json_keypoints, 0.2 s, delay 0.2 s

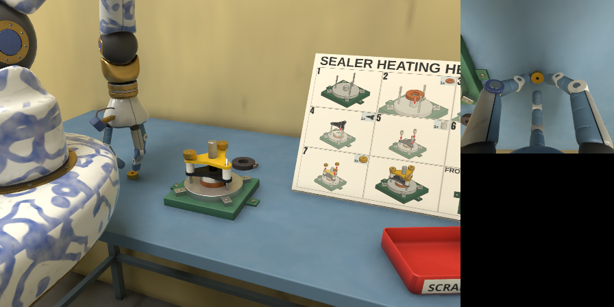R 379 53 43, 0 0 -100, 50 87 -1, 28, tips 0 -22 147, 19 10 147, -19 11 147. Base. Camera -280 -458 404, 85 35 -39, 38 -92 0
{"arm": {"points": [379.2, 53.4, 163.2, 366.7, 32.1, 43.4, 390.6, 73.6, 43.1], "thumb": [0.0, -22.0, 146.8], "index": [18.9, 10.4, 147.0], "middle": [-19.3, 10.8, 146.9]}, "base": [0.0, 0.0, 0.000]}

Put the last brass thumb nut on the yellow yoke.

{"arm": {"points": [378.6, 53.2, 137.9, 366.0, 31.8, 18.0, 390.0, 73.4, 17.7], "thumb": [0.0, -21.3, 147.0], "index": [18.8, 10.4, 146.8], "middle": [-18.9, 10.8, 147.0]}, "base": [0.1, 0.1, 0.000]}
